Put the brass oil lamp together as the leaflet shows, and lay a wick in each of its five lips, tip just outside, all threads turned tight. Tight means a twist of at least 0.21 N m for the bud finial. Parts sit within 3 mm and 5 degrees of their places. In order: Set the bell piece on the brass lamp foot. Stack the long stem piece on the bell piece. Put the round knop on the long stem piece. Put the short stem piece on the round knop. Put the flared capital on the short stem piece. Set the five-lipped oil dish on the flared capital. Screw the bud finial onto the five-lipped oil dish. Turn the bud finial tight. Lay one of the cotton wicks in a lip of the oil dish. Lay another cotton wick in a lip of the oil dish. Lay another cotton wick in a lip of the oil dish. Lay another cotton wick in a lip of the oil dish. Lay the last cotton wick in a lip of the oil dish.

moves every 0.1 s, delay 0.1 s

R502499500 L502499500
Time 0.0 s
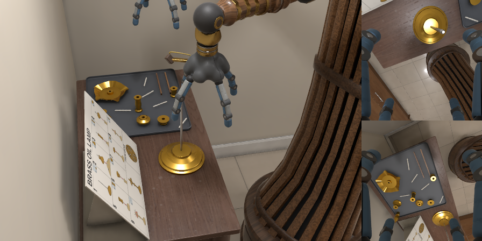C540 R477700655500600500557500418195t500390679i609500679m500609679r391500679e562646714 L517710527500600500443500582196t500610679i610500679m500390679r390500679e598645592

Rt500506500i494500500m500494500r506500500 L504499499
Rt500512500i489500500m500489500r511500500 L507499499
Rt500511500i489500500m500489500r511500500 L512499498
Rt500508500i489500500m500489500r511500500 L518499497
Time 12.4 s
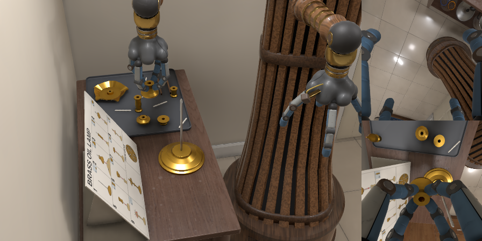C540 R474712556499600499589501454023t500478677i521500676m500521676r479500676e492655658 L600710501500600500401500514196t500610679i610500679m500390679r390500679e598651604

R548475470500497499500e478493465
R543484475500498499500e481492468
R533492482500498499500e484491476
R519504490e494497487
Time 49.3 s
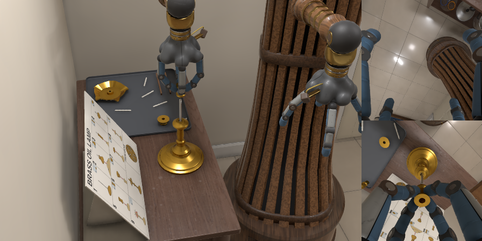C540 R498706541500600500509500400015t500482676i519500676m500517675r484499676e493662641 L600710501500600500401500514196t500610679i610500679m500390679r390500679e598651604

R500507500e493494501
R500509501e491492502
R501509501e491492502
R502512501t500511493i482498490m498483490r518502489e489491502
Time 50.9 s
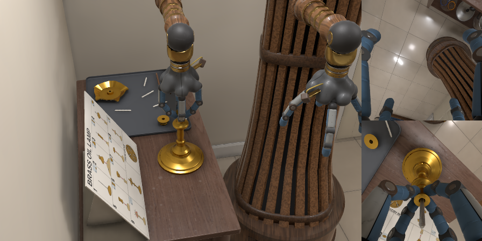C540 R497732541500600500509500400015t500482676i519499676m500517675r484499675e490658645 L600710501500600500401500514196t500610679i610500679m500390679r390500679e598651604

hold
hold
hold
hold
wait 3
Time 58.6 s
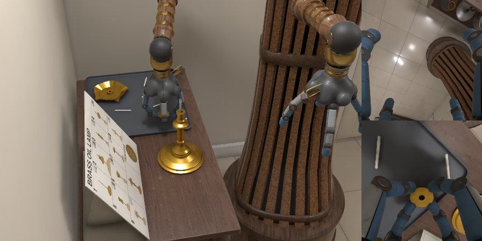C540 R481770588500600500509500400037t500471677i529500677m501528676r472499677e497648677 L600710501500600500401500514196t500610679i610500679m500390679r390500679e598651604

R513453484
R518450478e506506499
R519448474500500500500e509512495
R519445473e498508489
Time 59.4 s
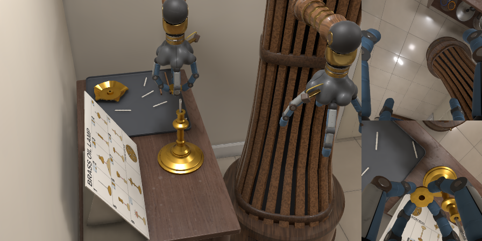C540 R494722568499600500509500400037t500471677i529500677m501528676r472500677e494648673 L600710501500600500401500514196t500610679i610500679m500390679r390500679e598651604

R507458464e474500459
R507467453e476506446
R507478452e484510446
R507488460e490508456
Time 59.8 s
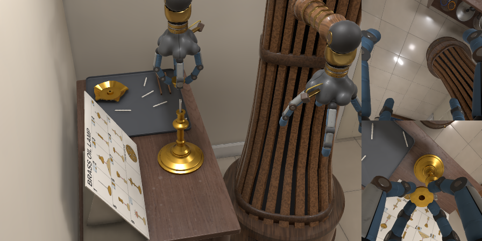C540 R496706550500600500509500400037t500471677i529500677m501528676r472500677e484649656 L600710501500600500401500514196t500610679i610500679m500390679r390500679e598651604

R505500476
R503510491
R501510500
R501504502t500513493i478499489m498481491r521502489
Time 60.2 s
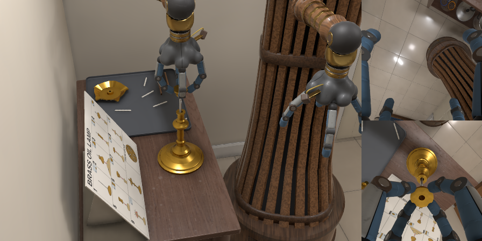C540 R498707541500600501509501400037t500471677i529500677m501528676r472500677e482652643 L600710501500600500401500514196t500610679i610500679m500390679r390500679e598651605

hold
hold
hold
hold
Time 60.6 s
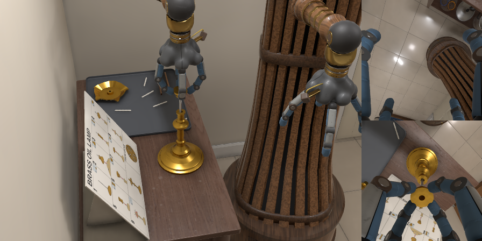C540 R498708541500600500509500400037t500472676i529500677m501529677r472500677e483653643 L600710501500600500401500514196t500610679i610500679m500390679r390500679e598651604

R502503501
R502509502
R501511502
R501512501
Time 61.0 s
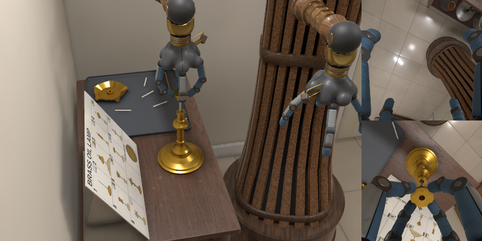C540 R498710541500600500509500400037t500472676i529500677m501529677r472500677e483653643 L600710501500600500401500514196t500610679i610500679m500390679r390500679e598651604

R501519501
R502525501
R501523501
R501516501
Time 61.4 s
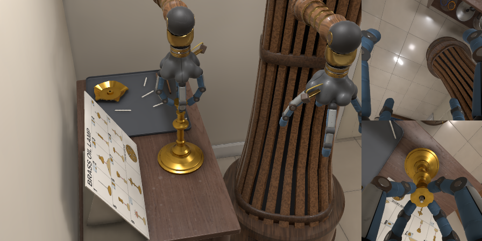C540 R498721541500600500509500400037t500472676i529500677m501529677r472500677e486655644 L600710501500600500401500514196t500610679i610500679m500390679r390500679e598651604

R501508501
hold
hold
hold
R502500501t500506497i489499495m499490495r511501495
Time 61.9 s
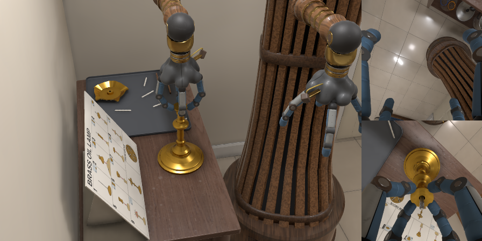C540 R498724541500600500509500400037t500472676i529500677m501529677r472500677e487656644 L600710501500600500401500514196t500610679i610500679m500390679r390500679e598651604

Rt500499500i499500500m500499500r501500500
Ri501500500m500501500r499500500
R501497501t500499500i502500500m500501500r499500500
R500488502t500498500i502500500m500502500r499500500
R498476505500502500500t500498500i502500500m500502500r498500500e494494502
R491464513500507500500t500490501i510500500m500510500r489500500e494492510
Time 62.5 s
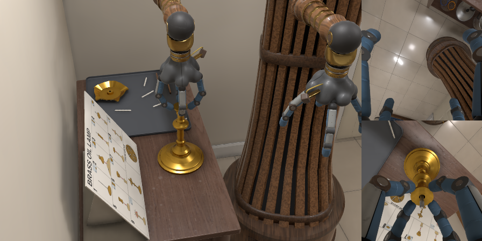C540 R498722541500600500509500400043t500469677i532500678m501531677r469500678e486656645 L600710501500600500401500514196t500610679i610500679m500390679r390500679e598651604

R483458522500511500500t500484502i516500501m500516501r483500501e497491518
R476464530500512500500t500480501i520500501m499520501r480500501
R470475536500513500500t500480501i520500501m499520501r480500501
R466493541500511500500t500481501i519500501m500520501r480500501
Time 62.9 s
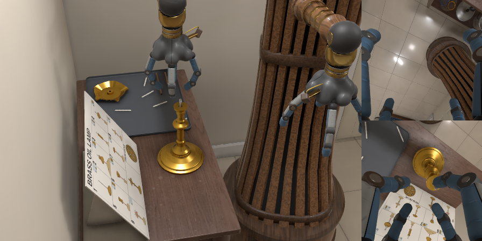C540 R490706549500600499495499400073t500453678i546500678m501546678r454500678e485652653 L600710501500600500401500514196t500610679i610500679m500390679r390500679e598651604

R465509544501509500500t500482500i519500500m500519500r481500500
R466521544501506500500t500482500i519500500m500519500r481500500
R467528542500504500500t500482500i519500500m500519500r481500500
R469532541500503500500t500482500i518500500m500519500r481500500
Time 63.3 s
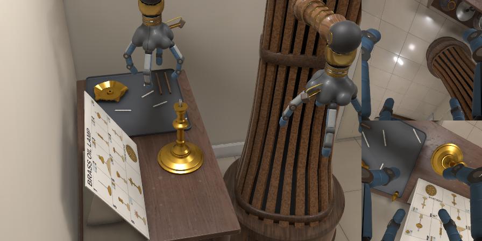C540 R474709567500600500481500402121t500429679i570500679m500569679r431500679e491648670 L600710501500600500401500514196t500610679i610500679m500390679r390500679e598651604

R471534540500502501500t500482500i518500500m500518500r482500500e512492525
R472534540500503501500t500489500
R472533541500504500500
R472533543500505500500
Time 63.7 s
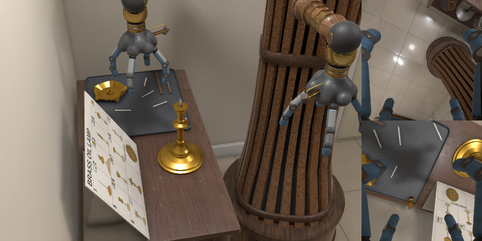C540 R460724585500600499477499403165t500407679i591500679m500591679r409500679e498645682 L600710501500600500401500514196t500610679i610500679m500390679r390500679e598651604

R473533543500505501500
R474532543500506501500
R475531544500507501500
R476531545500508501500
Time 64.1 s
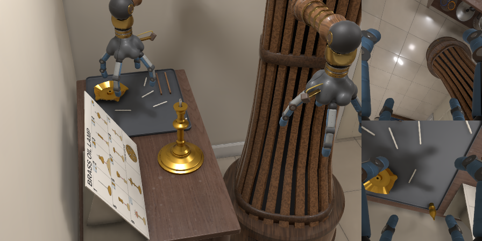C540 R447740603501600499470499405167t500406679i593500679m500593679r407500679e504645688 L600710501500600500401500514196t500610679i610500679m500390679r390500679e598651604

R476530546501509501500
R476529547501510501500
R477529545500509501500
R480528539500508501500
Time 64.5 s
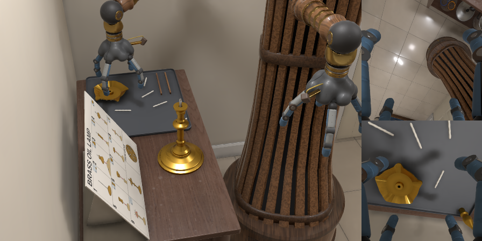C540 R437752621501600500459500409167t500406679i593500679m500593679r407500679e507646690 L600710501500600500401500514196t500610679i610500679m500390679r390500679e598651604

R485525530500506501500
R493523517500503501500
R498520506501501501500
R500511501
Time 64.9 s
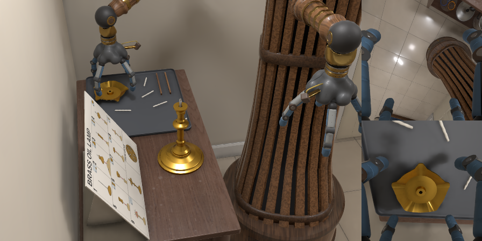C540 R428766636501600499449499414167t500406679i593500679m500593679r407500679e508649687 L600710501500600500401500514196t500610679i610500679m500390679r390500679e598651604

R501503500
hold
hold
R502506501
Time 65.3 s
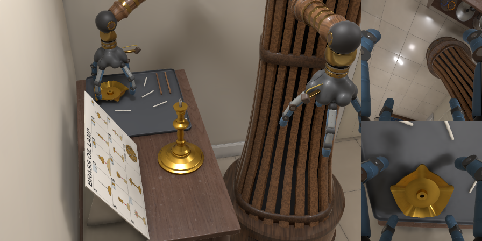C540 R428770637500600500449500414167t500406679i593500679m500593679r407500679e507650685 L600710501500600500401500514196t500610679i610500679m500390679r390500679e598651604

R502514500
R501516499500501501500
R501513500
R502507501
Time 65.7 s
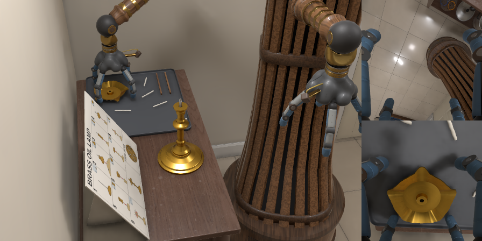C540 R428775636500600500449500414167t500406679i593500679m500593679r407500679e507652682 L600710501500600500401500514196t500610679i610500679m500390679r390500679e598651604

R501501501500500500500
R501499501
hold
Rt500504500i498500500m500498500r502500500
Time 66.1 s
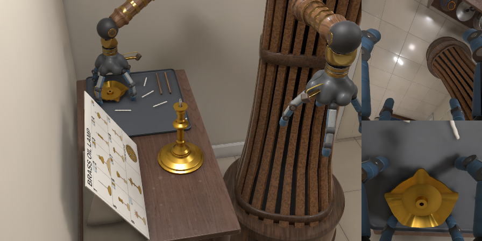C540 R428777636500600500448500414167t500406679i593500679m500593679r407500679e507653681 L600710501500600500401500514196t500610679i610500679m500390679r390500679e598651604

Rt500506500i496500500m500496500r504500500
Rm500496500
Ri496500500m500496500r504500500
Ri496500500m500495500r504500500
Rt500501500i496500500r504500500
Rt500502500i495500500m500495500r504500500
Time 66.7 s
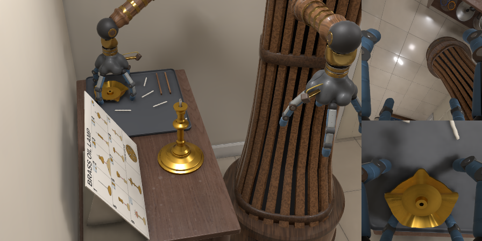C540 R428777636500600500448500414156t500412679i589500679m500588679r412500679e507653681 L600710501500600500401500514196t500610679i610500679m500390679r390500679e598651604

Rt500503500i495500500m500495500r504500500
Rt500503500i495500500m500495500r504500500
Rt500503500i495500500m500501500r499500500
Rt500503500i495500500
Rt500503500i495500500
Rt500503500i495500500
Rt500503500i495500500
R501499501t500503500i495500500
Ri495500500
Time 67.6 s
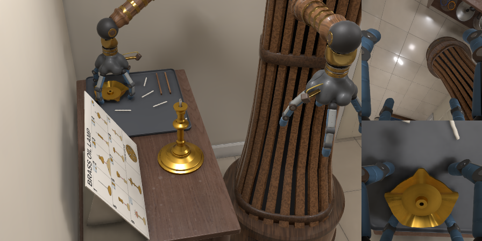C540 R428777636500600500448500414146t500419679i579500679m500585679r414500679e507653681 L600710501500600500401500514196t500610679i610500679m500390679r390500679e598651604

Rt500502500i495500500
Ri495500500
Ri495500500
Rt500501500i495500500
Rt500497500i495500500
Ri495500500
Ri495500500
Ri495500500
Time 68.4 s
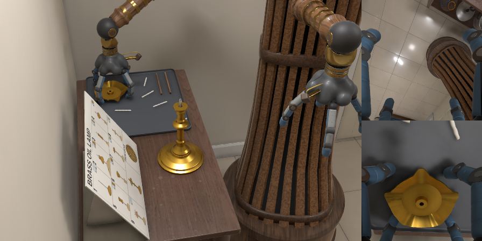C540 R428777636500600500448500414146t500420679i567500679m500585679r414500679e507653681 L600710501500600500401500514196t500610679i610500679m500390679r390500679e598651604

Ri495500500
Ri495500500
Ri495500500
Ri495500500
Ri495500500
Ri495500500
Ri495500500
Ri495500500
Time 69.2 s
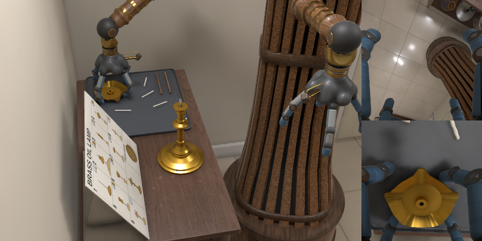C540 R428777636500600500448500414146t500419679i557500679m500585679r414500679e507653681 L600710501500600500401500514196t500610679i610500679m500390679r390500679e598651604

Rt500503500i498500500m500497500r503500500
Rt500507500i493500499m500491501r508500501
Rt500511499i488500497m500485500r515500500
Rt500510499i485500496m500484500r517500500
Rr516501500
Rt500503500
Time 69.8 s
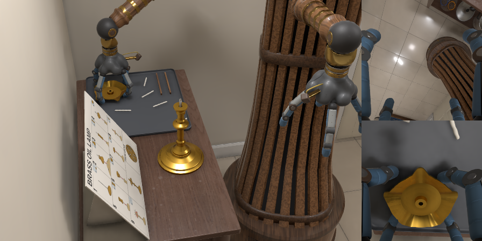C540 R428777636500600500448500414133t500428679i555499678m501580679r417498679e507653681 L600710501500600500401500514196t500610679i610500679m500390679r390500679e598651604

Ri490501497m498489500
hold
hold
hold
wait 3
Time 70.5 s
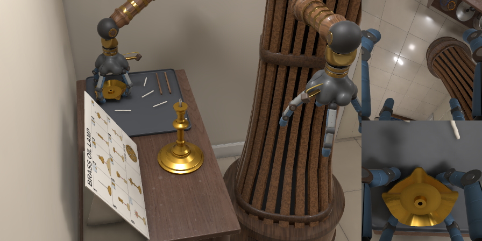C540 R428777636499600500448499414125t500433678i550499677m502577679r418497679e507653681 L600710501500600500401500514196t500610679i610500679m500390679r390500679e598651604

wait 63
R502486501
R503474499
R508466491
R516465480i491502498
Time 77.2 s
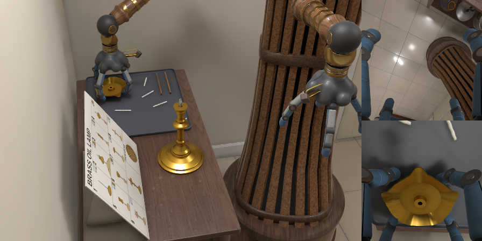C540 R428772636499600500448500414124t500433678i550498677m503576679r418496679e508651684 L599710501500600500401500514196t500610679i610500679m500390679r390500679e598651604

R523465471
R528467463e503496506
R531469459
R532470458
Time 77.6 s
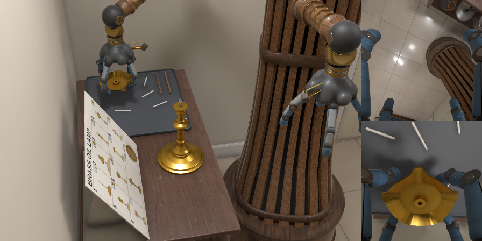C540 R438758624499600500448499414124t500433678i550498677m503576679r418496679e511649689 L600710501500600500401500514196t500610679i610500679m500390679r390500679e598651604

R533469458
R533469458
R532468458
R532467458
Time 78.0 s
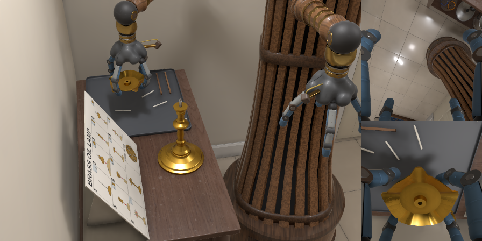C540 R452745605499600500448500414124t500433678i550499677m503576679r418496679e512650688 L600710501500600500401500514196t500610679i610500679m500390679r390500679e598651604

R532467459
R532467459
R531465460
R531463460499500501500
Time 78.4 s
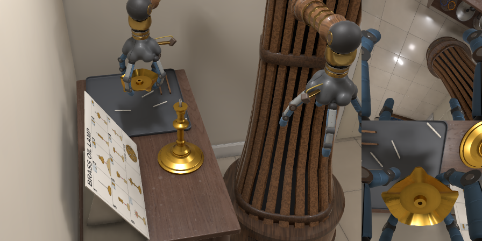C540 R466731587499600500448500414124t500433678i550499677m503576679r418496679e510654682 L600710501500600500401500514196t500610679i610500679m500390679r390500679e598651604

R531463461e486509473
R531463462
R531466461500499501500
R533470458
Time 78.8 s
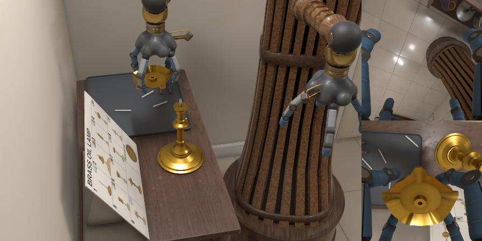C540 R479715569498600499448499415124t500433678i550499677m503576679r418496679e505659670 L600710501500600500401500514196t500610679i610500679m500390679r390500679e598651604

R536478456500500502500
R537486456499500503500e495514453
R534494462e486503462
R527500470499500502500e476492472
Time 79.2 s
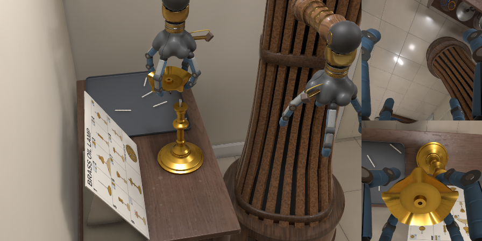C540 R494706550495600499448497414124t500433678i550499677m503576679r418496679e503666650 L600710501500600500401500514196t500610679i610500679m500390679r390500679e598651604

R516508483e475486486
R507513494e479485498
R501509501e488490502
hold
